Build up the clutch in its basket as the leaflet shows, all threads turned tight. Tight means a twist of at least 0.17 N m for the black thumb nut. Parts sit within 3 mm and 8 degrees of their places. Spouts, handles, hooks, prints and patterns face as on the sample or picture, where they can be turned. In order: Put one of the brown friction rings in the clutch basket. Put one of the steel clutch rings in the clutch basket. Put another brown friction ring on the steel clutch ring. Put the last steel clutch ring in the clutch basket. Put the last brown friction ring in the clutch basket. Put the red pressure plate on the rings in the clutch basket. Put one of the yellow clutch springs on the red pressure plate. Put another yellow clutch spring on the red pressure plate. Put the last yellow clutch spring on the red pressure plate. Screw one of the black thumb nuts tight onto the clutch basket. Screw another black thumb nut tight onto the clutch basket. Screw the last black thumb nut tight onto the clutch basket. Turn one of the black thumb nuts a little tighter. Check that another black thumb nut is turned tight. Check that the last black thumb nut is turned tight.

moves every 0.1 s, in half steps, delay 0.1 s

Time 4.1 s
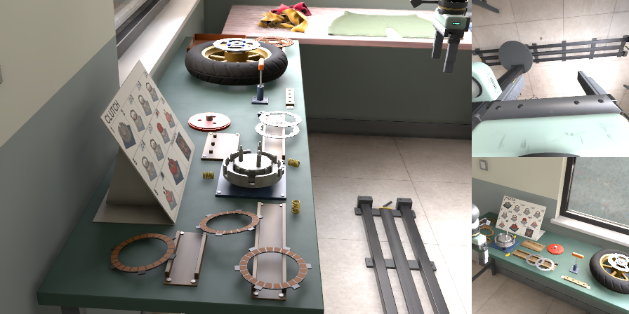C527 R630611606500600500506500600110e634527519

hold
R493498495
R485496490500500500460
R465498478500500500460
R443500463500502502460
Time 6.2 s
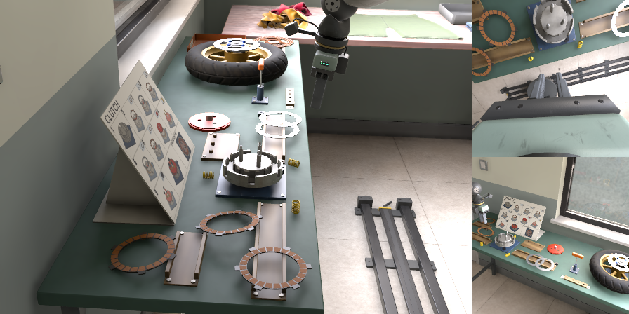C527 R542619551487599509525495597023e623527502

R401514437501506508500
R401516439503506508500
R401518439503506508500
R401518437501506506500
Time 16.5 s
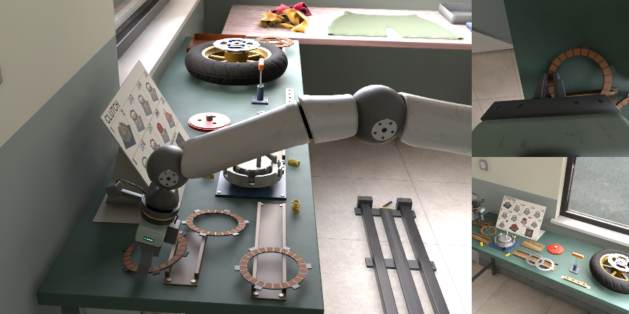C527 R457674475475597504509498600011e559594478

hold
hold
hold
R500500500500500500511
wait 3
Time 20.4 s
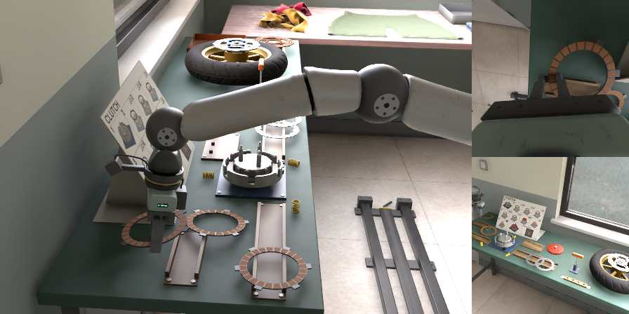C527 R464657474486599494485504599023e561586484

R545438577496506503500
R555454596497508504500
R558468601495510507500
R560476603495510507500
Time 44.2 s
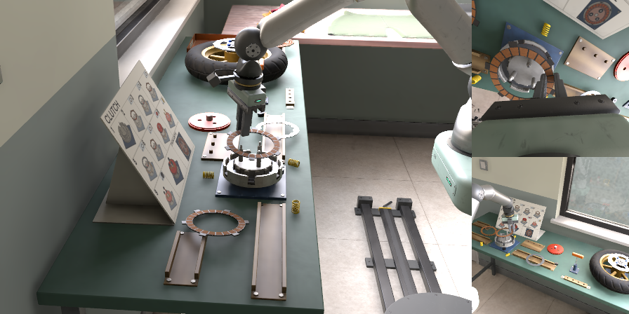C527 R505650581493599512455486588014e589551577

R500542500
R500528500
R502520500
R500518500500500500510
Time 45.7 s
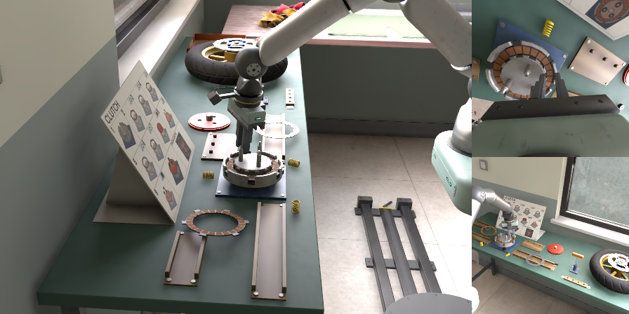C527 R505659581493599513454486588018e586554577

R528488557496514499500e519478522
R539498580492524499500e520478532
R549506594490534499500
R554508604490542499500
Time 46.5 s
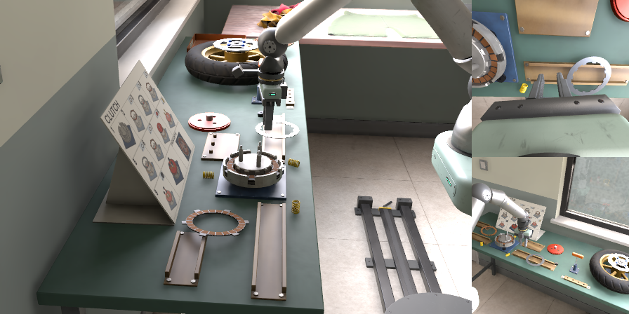C527 R523659616498600503498497600025e594546593

R525522549498514498500
R511518525
R505512509500502500500
hold
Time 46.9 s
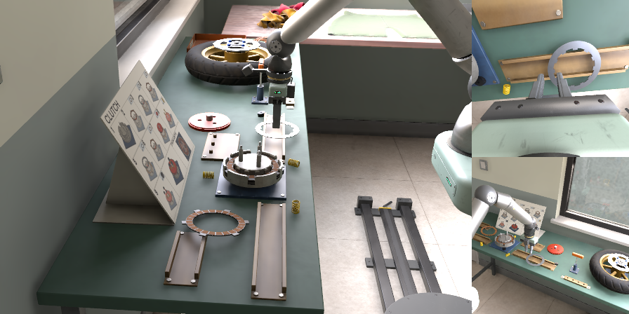C527 R529663628499600500510500600025e594547599

hold
hold
hold
hold
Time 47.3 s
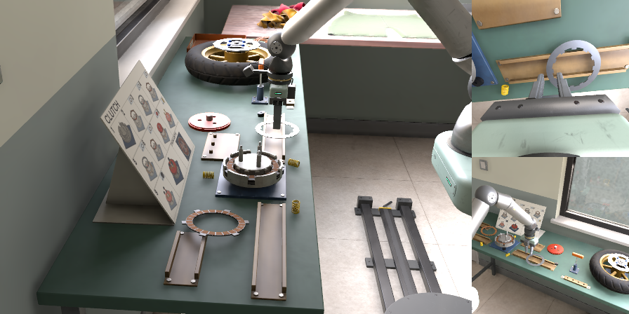C527 R530664628499600500510500599025e594547600

R500510498
R500520498500500498500
R500530498
R498534498
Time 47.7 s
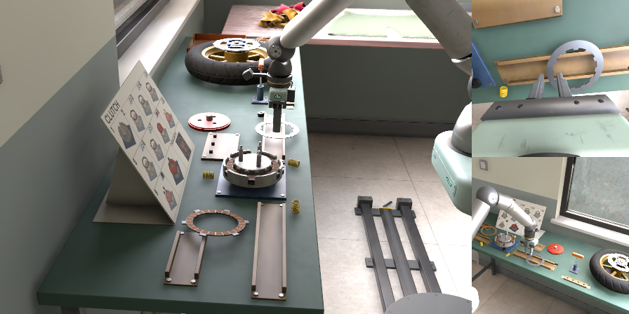C527 R530667628500600500510500599025e592549600

R500530498
R500520500
hold
R500502500
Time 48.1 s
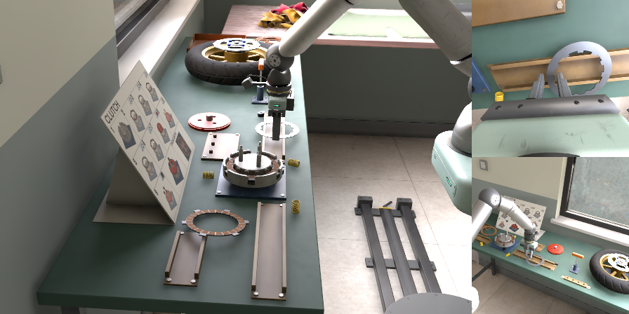C527 R530673628500600500510500599025e589552601

R500500500500500500483
hold
hold
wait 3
R500490500
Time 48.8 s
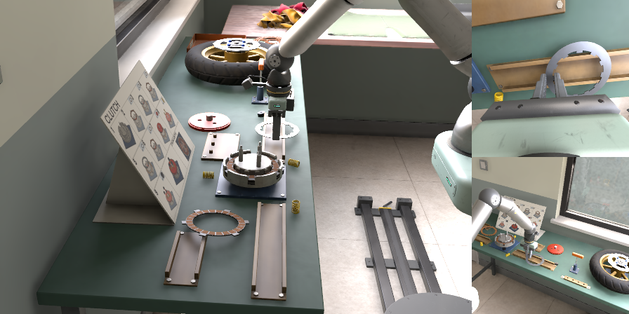C527 R530673628500600500510500599015e589552601

R500476500
R499454496
R494438487500502500500
R485436460498508500500
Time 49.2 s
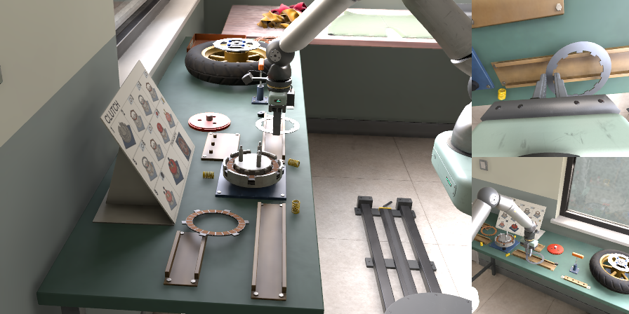C527 R529667627500600500510500599015e592549600

R475442431498512500500
R468452409496516503500
R464460398494522503500
R462468394494524503500
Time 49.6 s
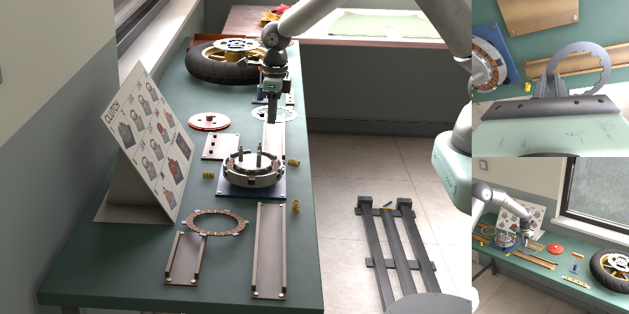C527 R524654613499600498519502598015e596544592

R461472392494526503500
R461478390492526503500
R461482390492526503500
R459486390492524503500
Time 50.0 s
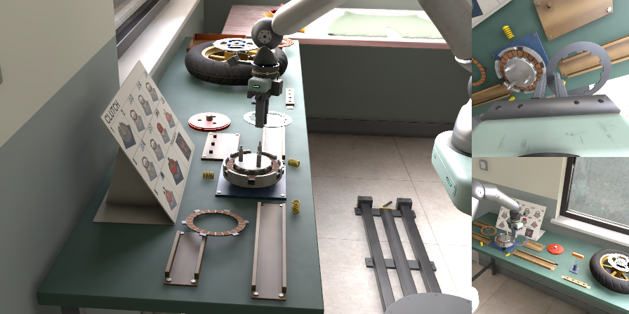C527 R516648589496600493538508592015e596545582

R461488392494522503500
R465494404496516501500
R471500419496510501500
R481506446496506501500
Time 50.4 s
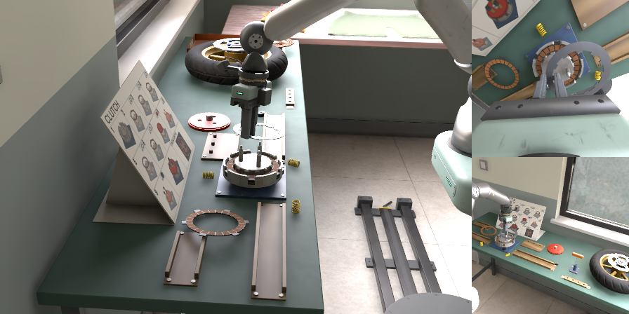C527 R507646566493599490552512584015e592548573

R490508469498504500500
R494504487
hold
hold
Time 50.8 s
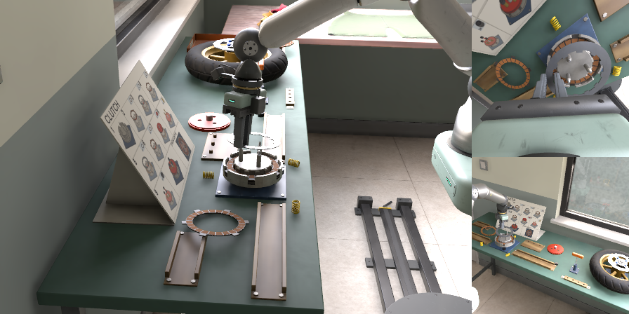C527 R504647557493599489555514582015e590551569

hold
hold
R500512502
R500528502502498500500
R500544502
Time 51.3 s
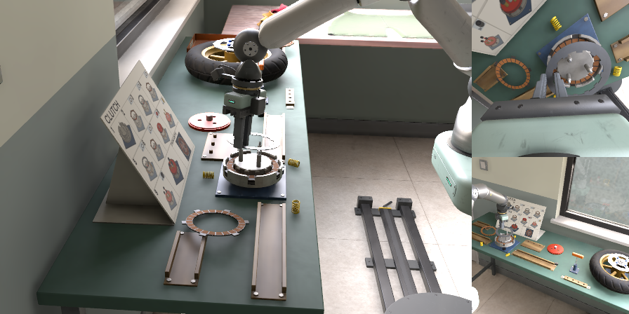C527 R504648558493599489555514582015e590552569

R500550500
R500542502
R500528502
R500520500
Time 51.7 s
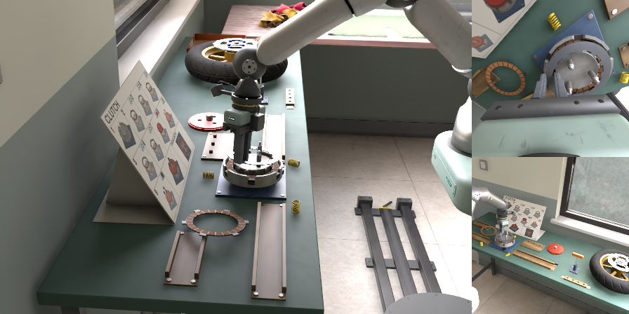C527 R504658558493599489555513583015e587555569

R500518500500500500510
R500510500500500500506
hold
R500500500
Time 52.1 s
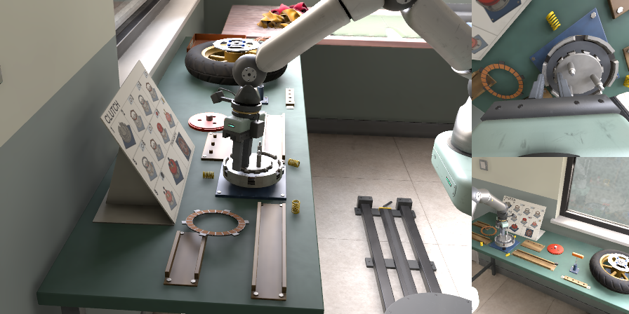C527 R504661558493599489555513583021e585557569

hold
hold
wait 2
R500490500
R500478498500502500500
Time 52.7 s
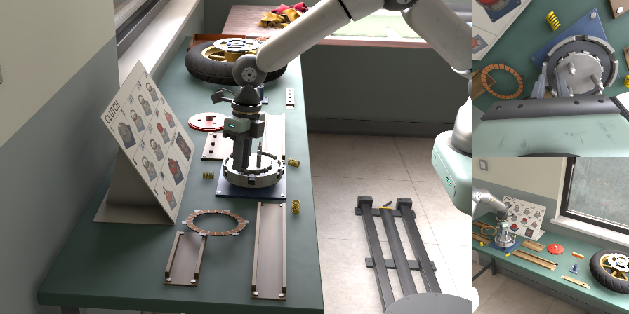C527 R504661558493599489555513583021e585557569

R501474490500506500500
R501478478500510498503
R502486457497524496500
R502496439495542495500
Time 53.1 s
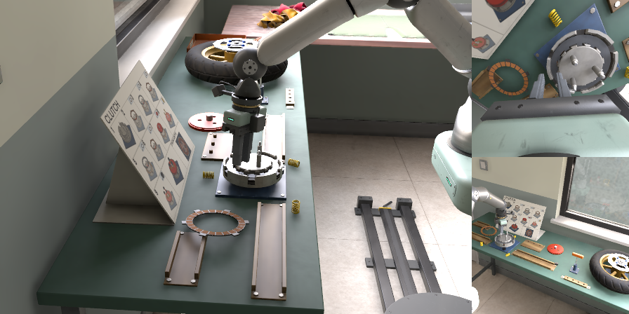C527 R504656554493599489560513579024e587555567

R502504427495560493500
R502508421495574491500
R502510421492580489500
R502514425492582489500e504530439
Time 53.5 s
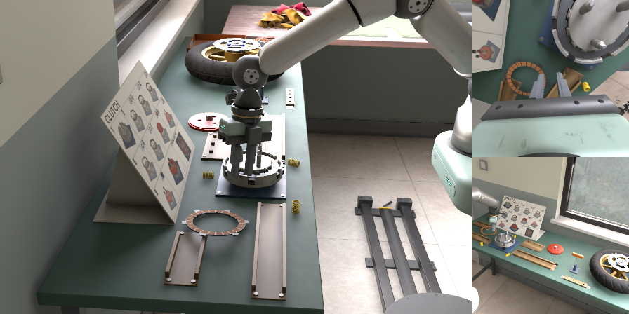C527 R504657538494599488591511540024e588558557

R500516425494580489500
R502518423495574491500
R501522433495560493500
R501524443495544495500
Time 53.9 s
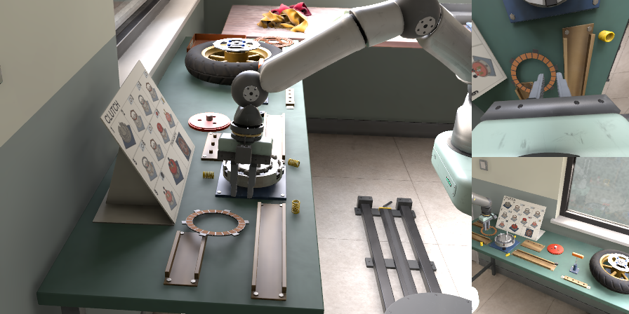C527 R504661521495599487598503483024e589565544

R499522462497528496500
R499518480500514498500
R501510492
hold
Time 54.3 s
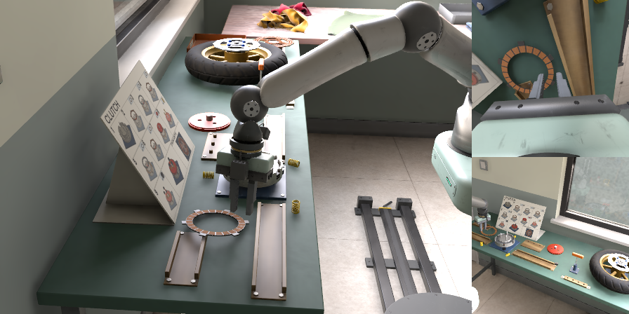C527 R504665514495599487594500465024e589571539

hold
hold
hold
R498510498498500500500
R497522496
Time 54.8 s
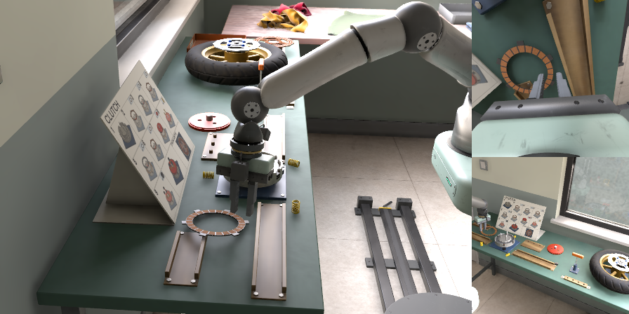C527 R504666514495599486594500465024e589571538

R497532494
R497536494
R497530496
R500518498
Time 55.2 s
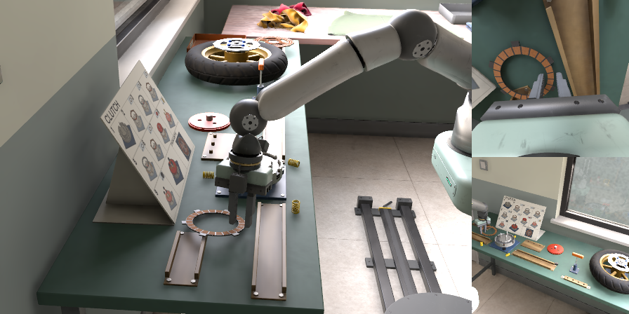C527 R504673512495599486594500465024e587575538

R500508498
hold
R500500500
R500500502500500500483
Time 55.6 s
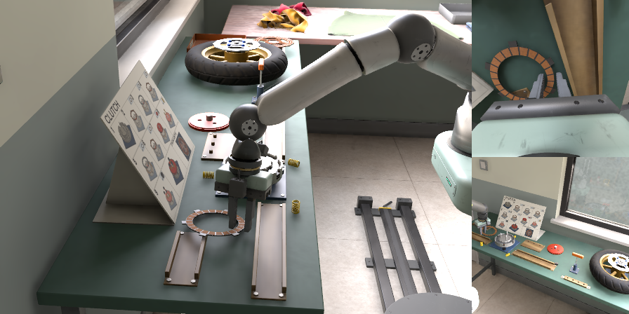C527 R504674512495599486594500465024e586576537

hold
R500500500
hold
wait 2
R500490500
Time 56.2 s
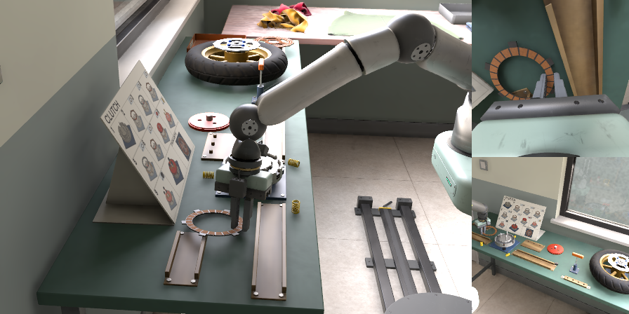C527 R504674512495599486594500465014e586576537

R500476500
R500454502
R503434508
R512420533502494498500
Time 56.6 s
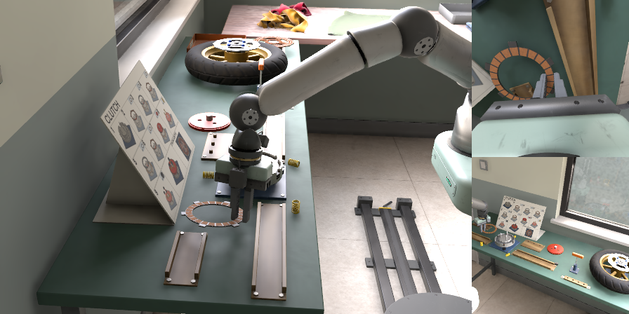C527 R504667513495599486594500465014e587573538

R524420561505488495500
R531434585507486495500
R536450600509484493500
R539466608509480491500
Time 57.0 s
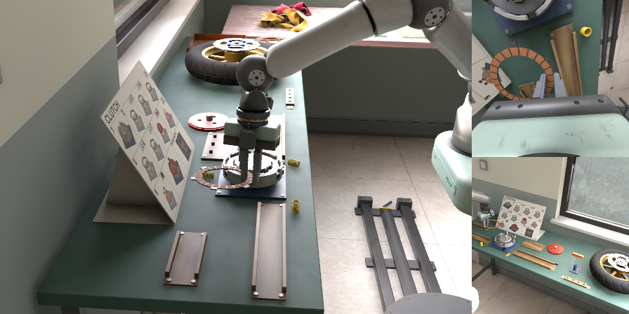C527 R510651527498599489596499473014e593560544

R541476610509480491500
R543484609509482491500
R541492608507484491500
R535500598505486493500
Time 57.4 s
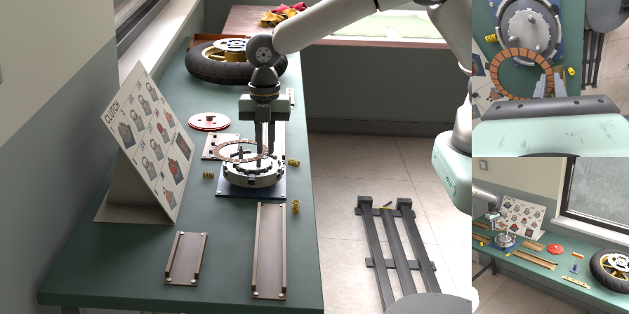C527 R519646552506600496599493487014e597551554

R531506581503490496500
R523510553504494497500
R512510531e502498500
R504508512
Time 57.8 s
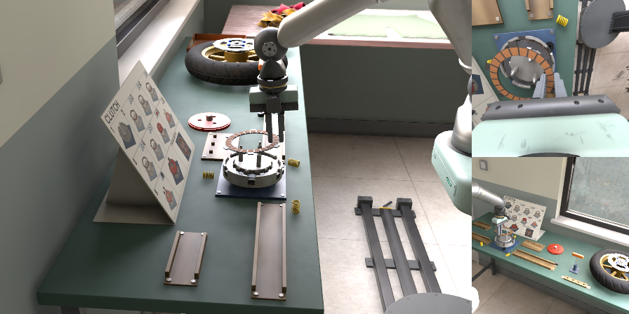C527 R525648567509600499599491494014e599546560

R500504502
R500500500
hold
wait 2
R502512500
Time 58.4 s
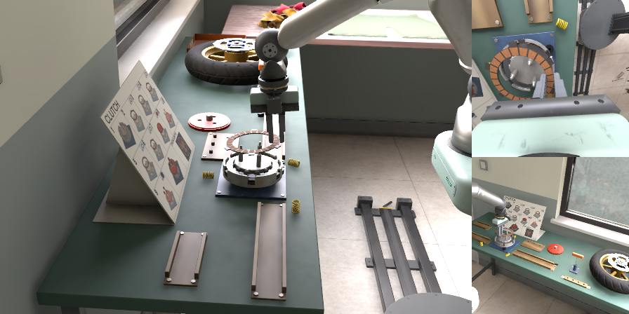C527 R525648568509600499599491494014e599547559

R502526500
R500540500
R500544500
R500538500
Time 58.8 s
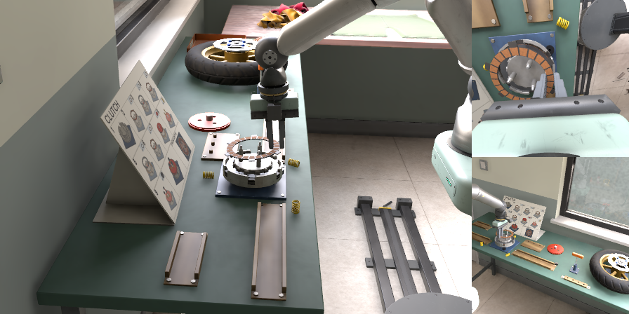C527 R526654568509600499599491494014e597548559

R500526500
R500520500
R500518500500500500510
R500510502500500500504
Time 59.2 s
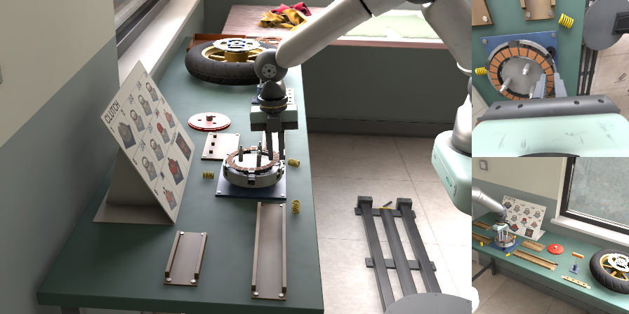C527 R526660568509600499599491494014e594551558

hold
hold
hold
hold
hold
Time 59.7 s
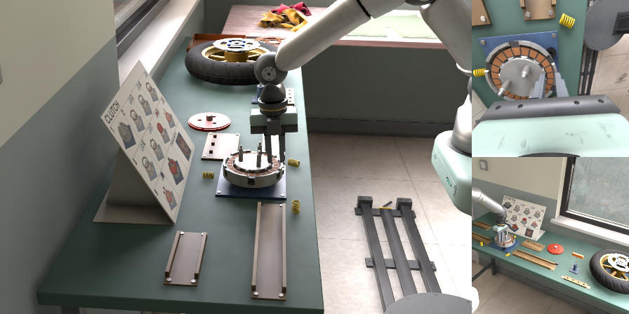C527 R526662568509600499599491494018e594552558

hold
R500488498
R500474502
R505462520500496502500
R508458541500492502511
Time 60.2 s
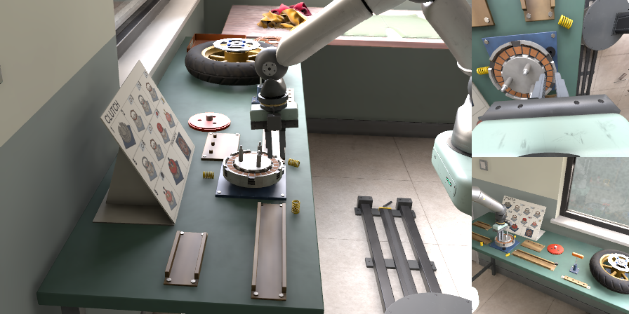C527 R526658569509600499599491494018e595550559

R508466574500484502500
R503478598501476504500
R491486612501470506500
R479492616501464508500
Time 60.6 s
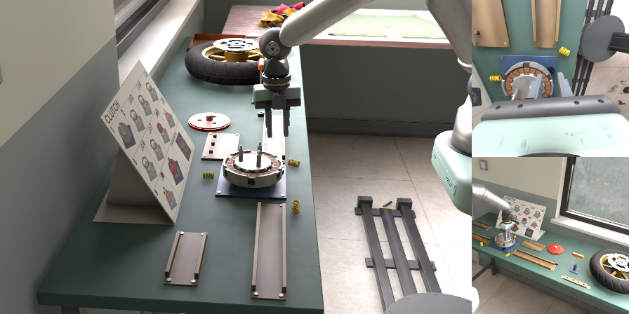C527 R527651587506600500599494509029e598545566

R469498617501460508500
R461500614501458508500
R450502610503454508500
R444504606505452509500
